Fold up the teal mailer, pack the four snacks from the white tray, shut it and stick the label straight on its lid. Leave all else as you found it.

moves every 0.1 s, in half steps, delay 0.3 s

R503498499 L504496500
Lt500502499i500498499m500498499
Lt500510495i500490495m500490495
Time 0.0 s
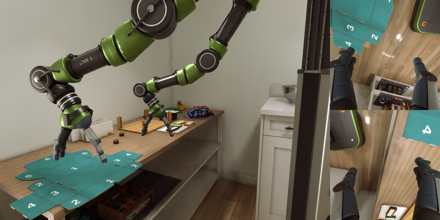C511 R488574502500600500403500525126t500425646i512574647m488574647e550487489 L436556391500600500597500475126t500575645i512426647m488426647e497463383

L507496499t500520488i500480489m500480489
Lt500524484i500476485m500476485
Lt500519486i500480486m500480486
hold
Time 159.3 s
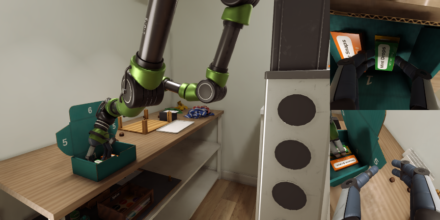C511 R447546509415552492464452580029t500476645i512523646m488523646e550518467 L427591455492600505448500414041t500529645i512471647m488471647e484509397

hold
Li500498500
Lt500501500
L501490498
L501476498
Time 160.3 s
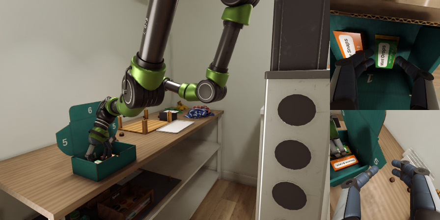C511 R447546509415552492464452580029t500476645i512523646m488523646e550518467 L427585455492599506449500414049t500533645i512467647m488468647e485510395

L470436457531462487500i500505500m500505500
L456452440545448480500t500495500i500505500m500505500
L452458434550442478500t500495500i500505500m500505500
L451460432552440479500t500498500i500502500m500502500
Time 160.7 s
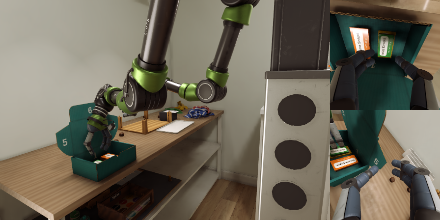C511 R447547509415551492464452580029t500476645i512523646m488523646e550518467 L425571453494599512456508411041t500529645i512471647m488472647e485513390

R501498498 L452460434552440479500t500495499i500504499m500504499
R494498504 L452462434552440479500t500499500i500501500m500502500
R485498509 L453462435553440477500t500496499i500504499m500504499
R478498512 L453462435553440477500t500499500i500501500m500501500
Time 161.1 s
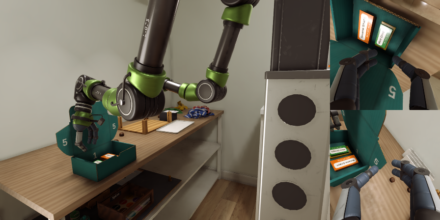C511 R447546508415552492463452580029t500476645i512523646m488523646e550518467 L417565443497592539490538408032t500525645i512475647m488476647e484516379

R475498513500502500500 L455462436551440476500t500501500m500499500
R474496515 L454462444549440475500t500502501
R477498514 L455464457547440472500
R483496510 L456466480543440466500
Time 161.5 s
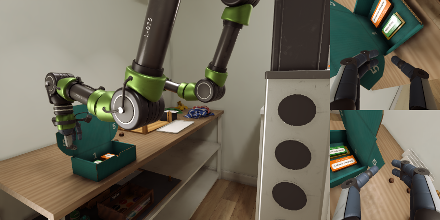C511 R444546510415552492464452580029t500476645i512523646m488523646e547517469 L410559435492579560521560423027t500522645i512478646m488478646e484518369

L460470498540440461500
L460470512538442455500
L460470518537442453500
L460470518537442453500
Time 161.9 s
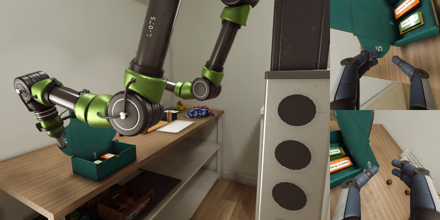C511 R440546512415551493464452580029t500476645i512523646m488523646e544516471 L402553429481564574555570454030t500524646i512478646m488477646e483518365

L463472517534446456500
L474478511525462467500
L486486507514480482500
hold
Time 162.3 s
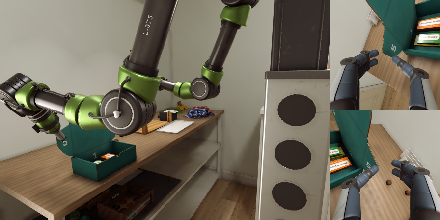C511 R440546512415552493464452580029t500476645i512523646m488523646e544516471 L394548432469554579583555495030t500524646i512478646m488477646e479517364

hold
hold
hold
hold
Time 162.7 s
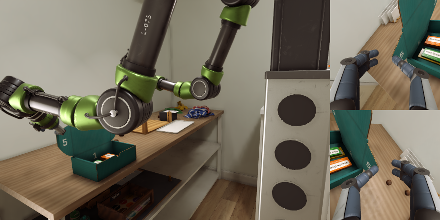C511 R440546512415552493464452580029t500476645i512523646m488523646e544516471 L392546433467551579587548506030t500525646i512478646m488477646e478517364

hold
R504498502 L504500502
hold
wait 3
R497508492495490491500t500502500i500499500m500499500 L506508507495510491500t500498499m500501500
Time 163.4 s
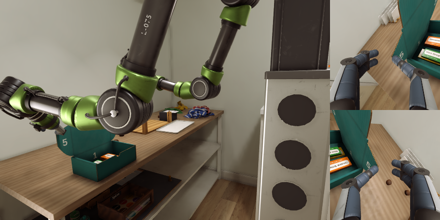C511 R440546513415552493464452580029t500476645i512523646m488523646e544516471 L392546434467551579587548506030t500525646i512478646m488477646e478517364

R492516484490480483500t500506498i500496499m500496499 L510516513490518483500t500494498i500503499m500504499
R486524477488476478500t500505500i500496500m500496500 L513524521488524478500t500495500i500504500m500504500
R484530472487478479500t500504500i500496500m500496500 L513528525487522479500m500504501
R482536466491484485500t500503501i500497501m500497501 L518534529491516485500t500498501i500503501m500503501
R484536465t500503500i500496500m500496500 L522534531t500496500i500504500m500504500
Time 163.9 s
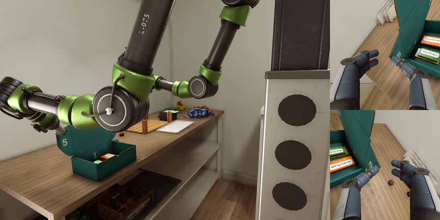C511 R439548511419557484455458579023t500481645i512520646m488520646e540513475 L394549435476557579591542497024t500520644i512479646m488479646e473515366

R490526472t500501500i500499500m500499500 L519526521i500504500m500504500
Rt500505498i500496499m500496499 L512512512t500496499i500502499m500504499
Rt500501500i500498500m500498500 Lt500492497i500506498m500507498
Rt500503499i500498499m500498499 Lt500499500i500501500m500501500
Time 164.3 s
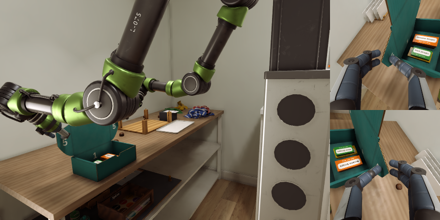C511 R436554505424561476447464577016t500484645i512517646m488517646e535511476 L397555440486561578593536489016t500517645i512483646m488483647e470513369

Rt500501501i500498500m500498500 Lt500497499i500503500m500503499
Rt500503501i500496501m500496501 Lt500493498i500506499m500506498
Rt500503501i500497501m500497501 Lt500488495i500510497m500510496
Rt500504500i500496500m500496500 L503498499t500502502i500500501m500500501
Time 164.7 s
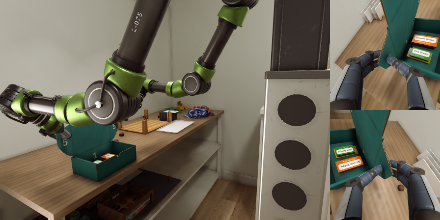C511 R436555505424561476447464577011t500486645i512515646m488514646e535511476 L397555441486561578593536489009t500513644i512486646m488487646e470513369

Rt500505500i500495500m500494500 Lt500504502i500498501
Rt500505500i500495500 Lt500498499i500502499m500502499
Rt500499500i500495500m500500499 Lt500491496i500508497m500508497
Rt500505498i500496498m500496498 Lt500488494i500510496m500510496
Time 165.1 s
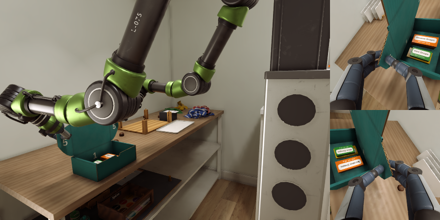C511 R436555505424561476447464577004t500490645i512511647m488511647e535511476 L397555440486561578593536489005t500511644i512489646m488489646e470513369

Rt500511495i500492496m500491496 Lt500490496
Rt500516492i500490495m500488495
Ri500490495
R503498499500502500500i500489495m500488495 L503498499500498500500
R509496493500512500500 L510498496500488500500
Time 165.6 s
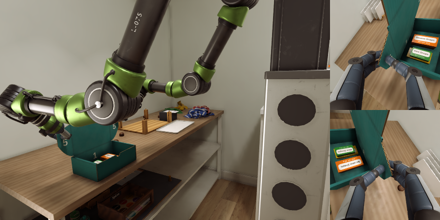C511 R436555505425561476447464577000t500492645i512509647m488509647e535511476 L397555441486561578593536489000t500508643i512491645m488491645e470513369

R518498488500524500500 L519498491500476500500
R525498482500532500500 L529498488501468498500
R526498479497536501500 L533498488503464499500
R525498476497536503500 L533498488503464497500
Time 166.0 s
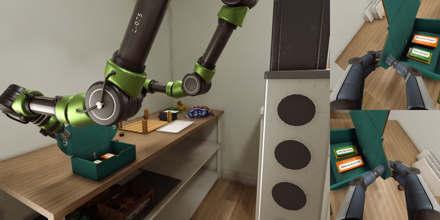C511 R437555504424561480451465579000t500492645i512509646m488509646e538512474 L398555440482561577593536494000t500508643i512491645m488491645e473514368

R523500477494536504500 L532502492505464498500
R518500477493536501500 L528502495505466493500m500510496
R516500478489534500500 L528502496506466492500
R512500477487534499500m500486494 L527502498505468487500
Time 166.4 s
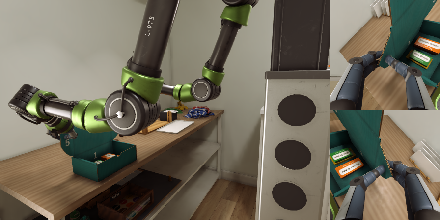C511 R441555501421561497470466589000t500493644i512508646m488510647e547518466 L403555438466560572593534516000t500507643i512492645m488490646e485519364

R511500474485532500500 L528502501506468485500
R511500474483532499500 L526500505508468486500
R508500475482530501500t500512495 L526500506508468486500
R506502476484532502500 L526502506510468487500
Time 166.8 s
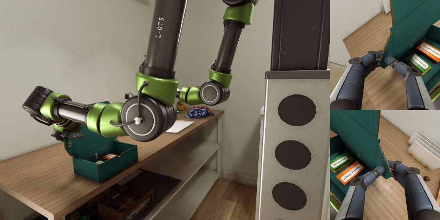C511 R443555498421561508488472595000t500493644i512508646m488510647e553520459 L406556437457561566590527534000t500507643i512492645m488490646e493521361

R504502476485532505500 L525502508512468488500
R505502474485534505500 L525502508511468489500
R505502474484534506500 L524504510513466490500
R502504475486534507500 L521504511513466490500
